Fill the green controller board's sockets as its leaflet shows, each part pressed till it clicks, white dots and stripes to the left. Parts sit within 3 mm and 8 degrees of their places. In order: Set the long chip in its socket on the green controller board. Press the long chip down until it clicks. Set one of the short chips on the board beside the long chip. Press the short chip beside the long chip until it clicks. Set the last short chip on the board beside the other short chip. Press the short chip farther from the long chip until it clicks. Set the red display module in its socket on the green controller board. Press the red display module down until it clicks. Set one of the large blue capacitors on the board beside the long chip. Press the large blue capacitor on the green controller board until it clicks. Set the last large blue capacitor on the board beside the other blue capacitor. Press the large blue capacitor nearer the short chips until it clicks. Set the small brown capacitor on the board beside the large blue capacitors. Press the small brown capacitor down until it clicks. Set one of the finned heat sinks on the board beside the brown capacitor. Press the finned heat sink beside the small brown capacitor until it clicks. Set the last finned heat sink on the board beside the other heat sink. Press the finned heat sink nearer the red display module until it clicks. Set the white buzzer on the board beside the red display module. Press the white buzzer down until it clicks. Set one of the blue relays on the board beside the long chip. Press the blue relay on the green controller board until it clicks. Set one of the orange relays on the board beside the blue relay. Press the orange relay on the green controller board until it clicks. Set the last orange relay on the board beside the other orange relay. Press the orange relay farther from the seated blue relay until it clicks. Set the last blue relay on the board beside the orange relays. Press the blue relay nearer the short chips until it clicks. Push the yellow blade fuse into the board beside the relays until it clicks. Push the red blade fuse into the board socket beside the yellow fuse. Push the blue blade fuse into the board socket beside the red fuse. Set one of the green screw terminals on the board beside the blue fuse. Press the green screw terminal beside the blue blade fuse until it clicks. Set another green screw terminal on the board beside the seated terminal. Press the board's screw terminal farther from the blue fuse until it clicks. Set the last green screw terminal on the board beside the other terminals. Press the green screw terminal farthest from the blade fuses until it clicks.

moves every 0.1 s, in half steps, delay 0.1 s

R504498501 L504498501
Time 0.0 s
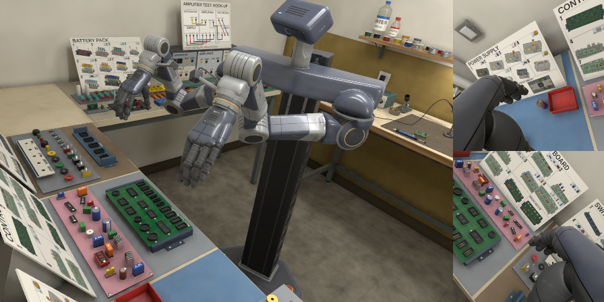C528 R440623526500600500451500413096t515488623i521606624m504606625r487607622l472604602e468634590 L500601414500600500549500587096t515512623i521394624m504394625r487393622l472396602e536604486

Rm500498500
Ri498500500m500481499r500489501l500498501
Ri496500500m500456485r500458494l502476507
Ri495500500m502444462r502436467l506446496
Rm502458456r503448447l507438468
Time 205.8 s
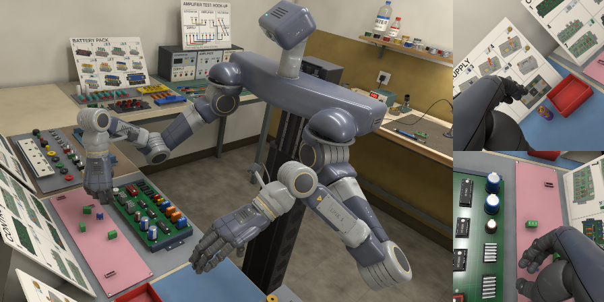C528 R436665462506592538512537408013t515533624i524561625m506561625r490540566l479539559e458652518 L516638386483598490586520547096t515512623i521394624m504394625r487393622l472396602e611637391

R532494531509556524500e493498554
R529494529504558528500e491492551
R527496526504556529500e489484545
R527496526504554531500e482476537
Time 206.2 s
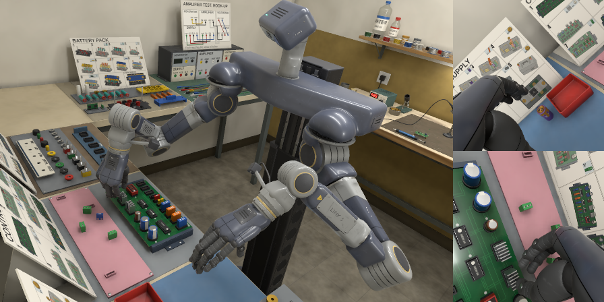C528 R442663468505591542472541413013t515533624i524561625m506561625r490540566l479539559e457652530 L516638386483598490586520547096t515512623i521394624m504394625r487393622l472396602e611637391

R529498527504554531500e473464529
R531498527502554531500e453432527
R532498531499552533500e436394523
R540500543487544530500e454408535
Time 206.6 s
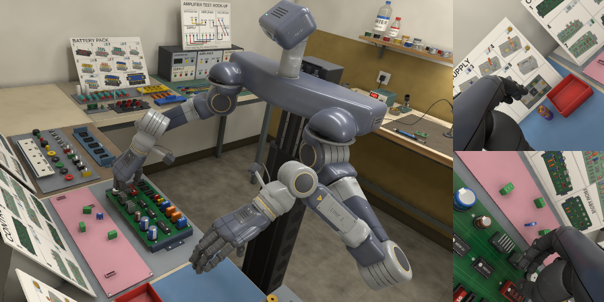C528 R449663474499591542427528437013t515533624i524561625m506561625r490540566l479539559e450643537 L516638386483598490586520547096t515512623i521394624m504394625r487393622l472396602e611637391

R548502553470534524500e488450555
R543504550459512510500e514466597
R531504539456488495500e539456643
R522506529462478488500e563456656
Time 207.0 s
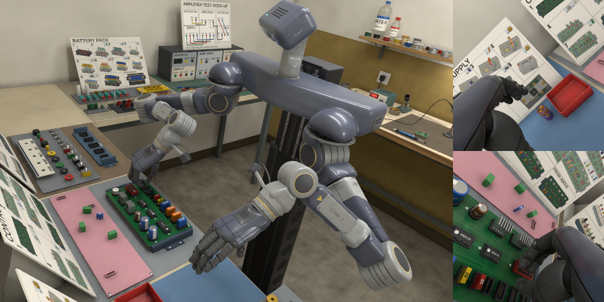C528 R457664484493598521415505447013t515533624i524561625m506561625r490540566l479539559e446628551 L516638386483598491586520547096t515512623i521394624m504394625r487393622l472396602e611637391

R516506520468478485500
R507504508484480490500
R499498496506482499500
R494494489525480509500
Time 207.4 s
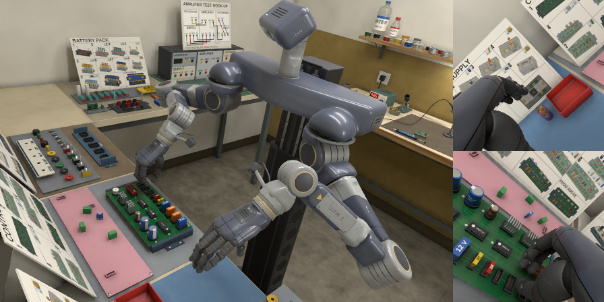C528 R460665487498600504425501434013t515533624i524561625m506561625r490540566l479539559e460622578 L516638386483598490586520547096t515512623i521394624m504394625r487393622l472396602e611637391

R494492482535474520500
R494494480539468527500e424452394
R494496480536462534500e440448399
R492498482529456539500e459450424
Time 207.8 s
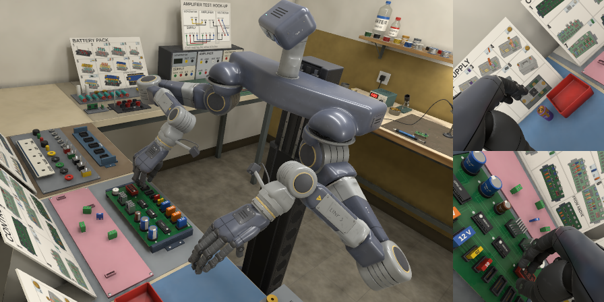C528 R458664483479594527440510421013t515533624i524561625m506561625r490540566l479539559e446614561 L516638386483598490586519547096t515512623i521394624m504394625r487393622l472396602e611637391

R491498484518452539500e480468459
R489500485506448538500e498476502
R486500487493442535500
R486500489484440527500
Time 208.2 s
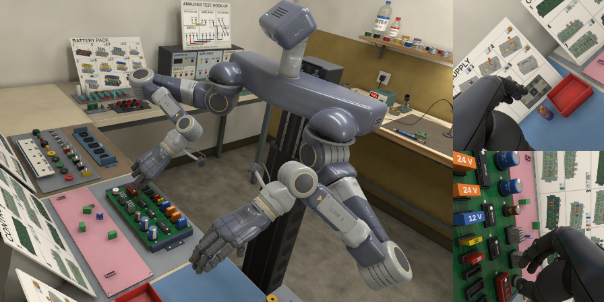C528 R454663480447581525466507406013t515533624i524561625m506561625r490540566l479539559e441606552 L516638386483598490586520547096t515512623i521394624m504394625r487393622l472396602e611637391

R486498491476442517500e564452622
R486498491471444510500e583460628
R485500493473448502500e594486618
R485502495475452495500
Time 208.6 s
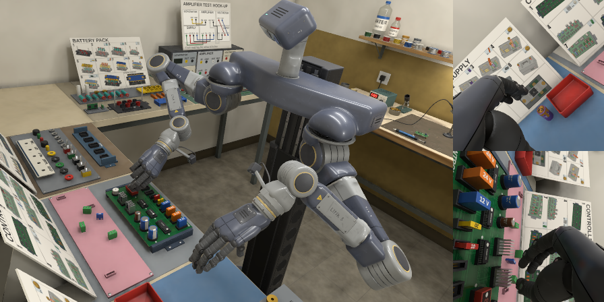C528 R450663475433571481514486402013t515533624i524561625m506561625r490540566l479539559e452597574 L516638386483598490586520547096t515512623i521394624m504394625r487393622l472396602e611637391

R481500494473452490500
R479500492475452484500
R475498491477452481500
R472498488479448475500e499578485
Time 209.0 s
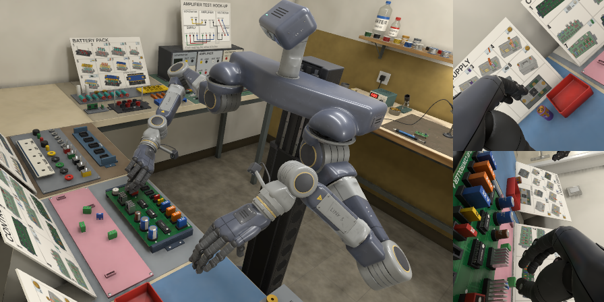C528 R447663471452570447545468417013t515533624i524561625m506561625r490540566l479539559e470606591 L516638386483598490586520547096t515512623i521394624m504394625r487393622l472396602e611637391

R467498483483442466500e455562454
R464498476492440460500e413530420
R463498470505440458500e388494390
R464498466522448464500
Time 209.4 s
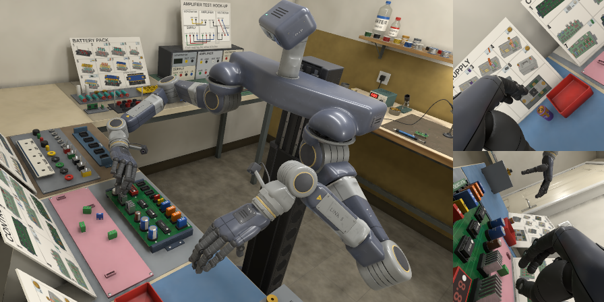C528 R441663466498571430564447444013t515533624i524561625m506561625r490540566l479539559e462619582 L516638386483598490586520547096t515512623i521394624m504394625r487393622l472396602e611637391

R465496462541458478500
R471494461554474495500
R479494463561488513500
R486498470559498523500
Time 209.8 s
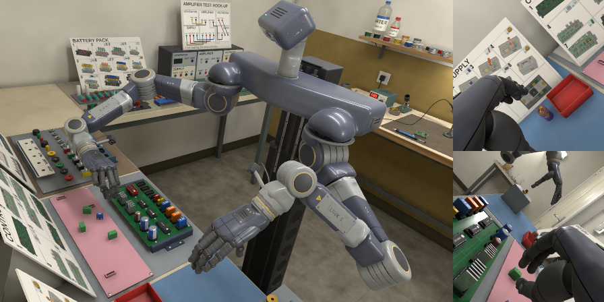C528 R435664460524585454570452448013t515533624i524561625m506561625r490540566l479539559e442607554 L516638386483598490586519547096t515512623i521394624m504394625r487393622l472396602e611637391

R491500476551504527500
R494502482541506527500
R496504489532506523500
R497504493521512515500
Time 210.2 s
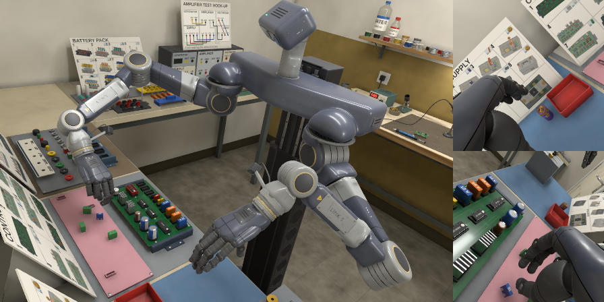C528 R432665456507599491575489435013t515533624i524561625m506561625r490540566l479539559e438589538 L516638386483598490586520547096t515512623i521394624m504394625r487393622l472396602e611637391

R498502498509520506500
R497502503502530502500
R497502505500542502500e504500538
R495506505500548502500e505510546
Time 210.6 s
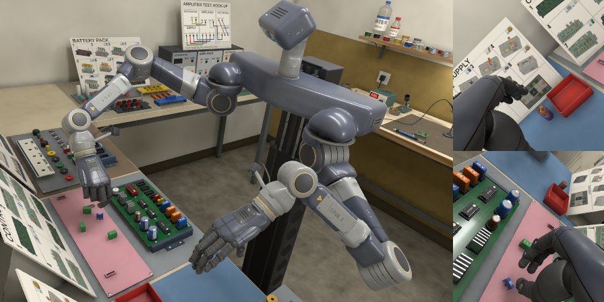C528 R431666455500600501562501422013t515533624i524561625m506561625r490540566l479539559e439583536 L516638386483598490586519547096t515512623i521394624m504394625r487393622l472396602e611637391

R495510503500548500500e504514540
R498514502502542500500e503510525
R498520502502532500500e502502511
R500518502500520500500
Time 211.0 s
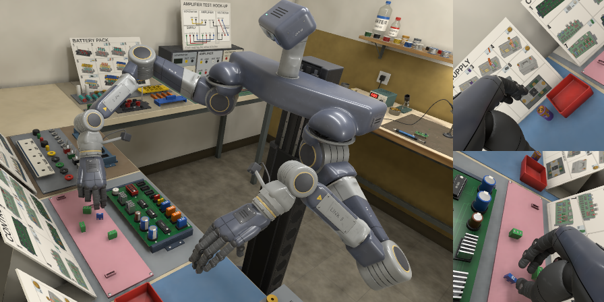C528 R429668455499600502533502406013t515533624i524561625m506561625r490540566l479539559e440585545 L516638386483598490586520547096t515512623i521394624m504394625r487393622l472396602e611637391

hold
R502502502
hold
hold
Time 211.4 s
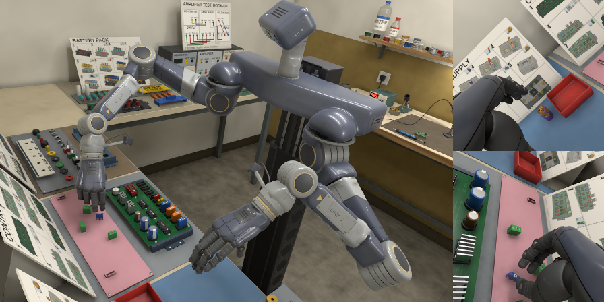C528 R429670456500600502527502404013t515533624i524561625m506561625r490540566l479539559e440584545 L516638386483598490586520547096t515512623i521394624m504394625r487393622l472396602e611637391

hold
R502498500
hold
R502498500
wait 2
R502512500500506500500
R500524498500512500500
R502532498
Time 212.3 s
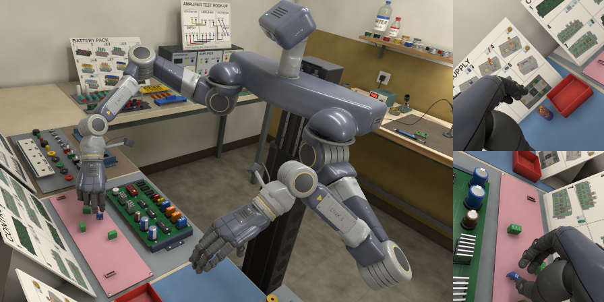C528 R429671455500600502526502403013t515533624i524561625m506561625r490540566l479539559e440584545 L516638386483598490586520547096t515512623i521394624m504394625r487393622l472396602e611637391

R502532500500504502500
R500522500
R502512500
hold
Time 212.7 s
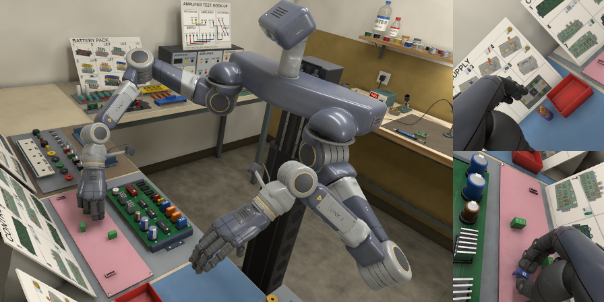C528 R429678455499600502521502402013t515533624i524561625m506561625r490540566l479539559e439587543 L516638386483598490586520547096t515512623i521394624m504394625r487393622l472396602e611637391

hold
R502498502
hold
Rt500504500i500496500m500496500
Rt500505500i500495500m500495500
Ri500495500m500495500
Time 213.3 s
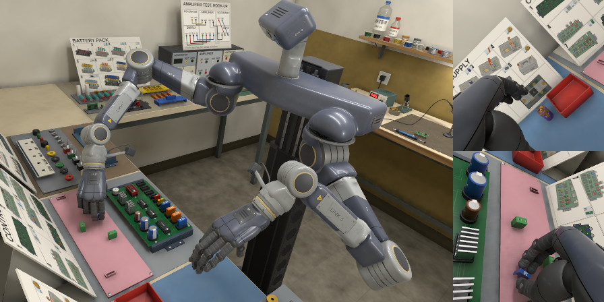C528 R429678455499600502521502402009t515535624i524559625m506559625r490540566l479539559e439588543 L516638386483598490586520547096t515512623i521394624m504394625r487393622l472396602e611637391

Rt500505500i500495500m500495500
Rt500499500i500495500m500495500
Rt501510497i499495498m500496498
Rt504530485i497487493m499488492r500500498l500500498
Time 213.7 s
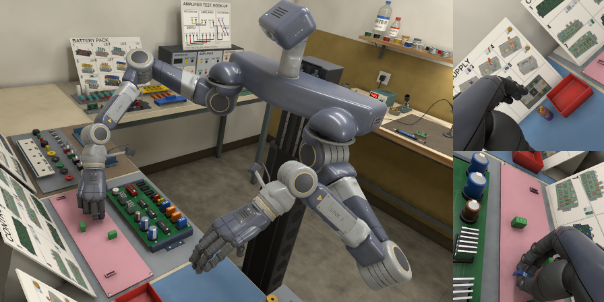C528 R429678455499600502521502402004t515536625i524554626m506554626r490540566l479539559e439588543 L516638386483598490586520547096t515512623i521394624m504394625r487393622l472396602e611637391

Rt507547470i495480488m498480486r500500497
Rt508548466i494477487m498478485l501500497
Rt508546468i494476487m498477485r500500497
Rt508545468i494475486r500500497l501501498
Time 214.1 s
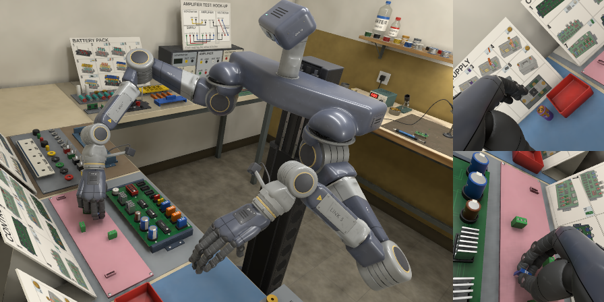C528 R429678455499600502521502402000t515541623i524554625m506554624r490540563l479540557e439588543 L516638386483598490586520547096t515512623i521394624m504394625r487393622l472396602e611637391

Rl500500498
Rr500500497l500500498
hold
Rr500501497l500501498e498522508
Re498542518
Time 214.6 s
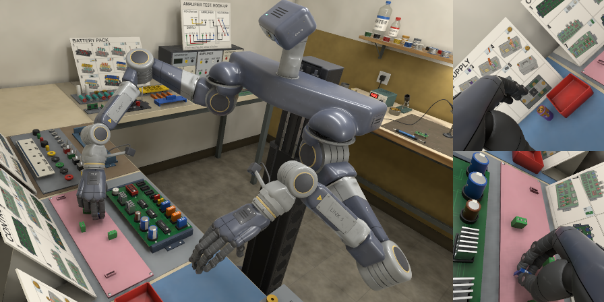C528 R429678455499600502521502402000t516541623i524554625m506554624r490540560l479540554e439588543 L516638386483598490586520547096t515512623i521394624m504394625r487393622l472396602e611637391

Re499554522
Rr499501498l500501498e501560523
Re504564521 Le498500500
Re506566518
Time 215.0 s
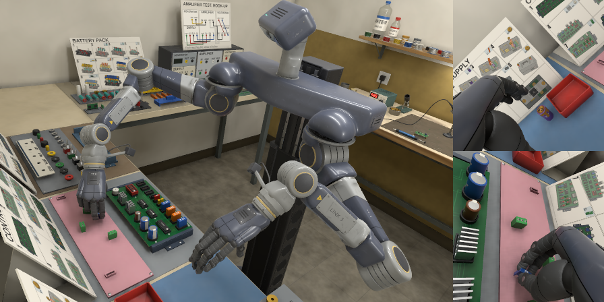C528 R429678455499600502521502402000t516541623i524554625m506554624r490541557l479541552e440598549 L516638386483598490586520547096t515512623i521394624m504394625r487393622l472396602e611638391

Rt507544469r500502499e509568514
R502500500e512570511
Re514572503
Re516570499
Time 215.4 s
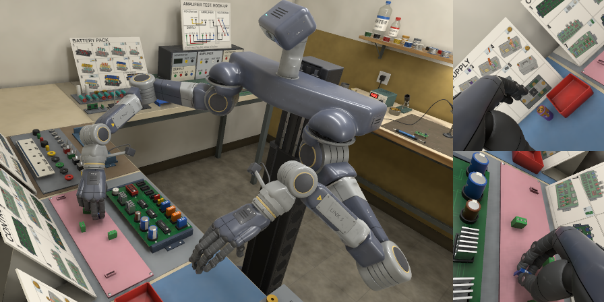C528 R429678455499600502521502402000t515541623i524554625m506554624r490543556l478542551e442613552 L516638386483598490586520547096t515512623i521394624m504394625r487393622l472396602e611638391

Re520572494
Re523574488
Re524572483
R504498501e527568477
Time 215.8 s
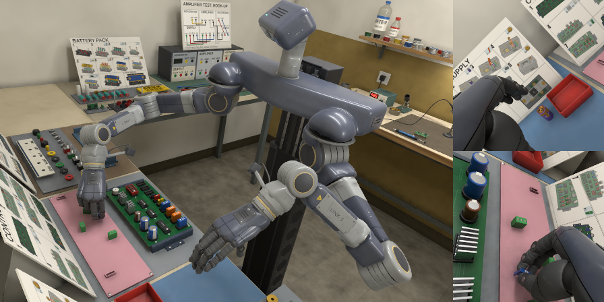C528 R429678455499600502521502402000t515541623i524554625m506554624r490543556l478542551e446629552 L516638386483598490586520547096t515512623i521394624m504394625r487393622l472396602e611638391

Re528564473
Re529560469
Re530556465
Re531552462
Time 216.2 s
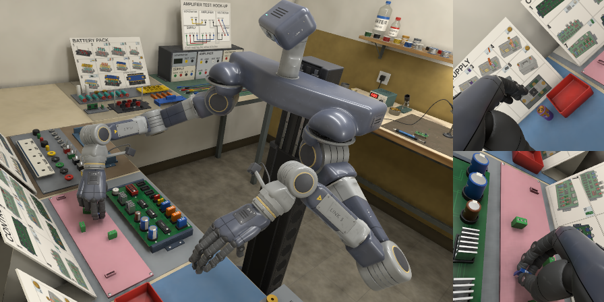C528 R429678455499600502521502402000t515541623i524554625m506554624r490543556l478542551e453643547 L516638386483598490586520547096t515512623i521394624m504394625r487393622l472396602e611638391

Re530546457
Re530542457
R500498500e539550443
Re536540448
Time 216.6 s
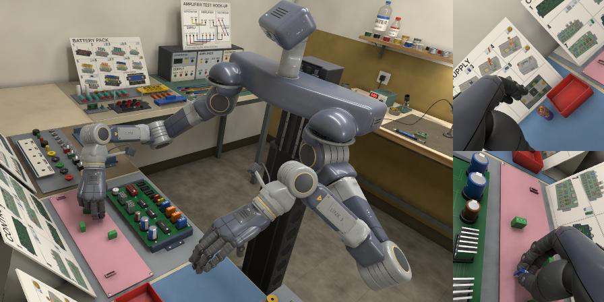C528 R429678455499600502521502402000t515541623i524554625m506554624r490543556l478542551e459653540 L516638386483598490586520547096t515512623i521394624m504394625r487393622l472396602e611638391

Re528528455
R502498500e526524454
Re526520454
R502488502500500498500e518510463
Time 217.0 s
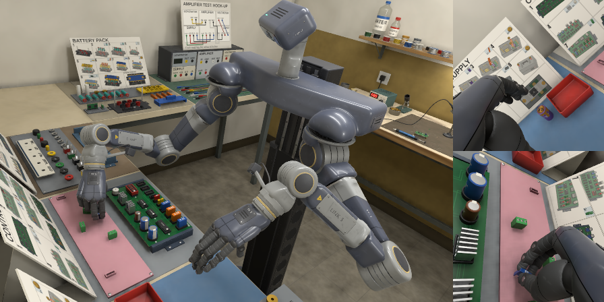C528 R429678455499600502521502402000t515541623i524554625m506554624r490543556l478542551e466661529 L516638386483598490586520547096t515512623i521394624m504394625r487393622l472396602e611638391

R503468505499504496500e501498478
R508456510498518491500
R517458518494536480500
R525466528491552476500
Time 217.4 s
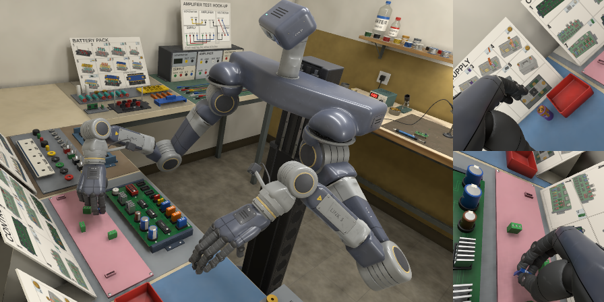C528 R430673456503600501515501401000t515541623i524554625m506554624r490543556l478542551e469662524 L516638386483598490586520547096t515512623i521394624m504394625r487393622l472396602e611638391

R534474534488560481500
R540480535490564492500
R544486536493568503500
R541490529496560507500
